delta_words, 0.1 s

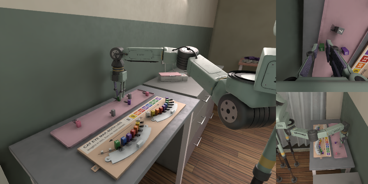R -110 360 823, 0 100 -1, 91 0 -42, 24. Base. Camera 391, 0 38 92, 100 -1 0

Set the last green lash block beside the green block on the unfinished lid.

R down 1 close 15 B500500500
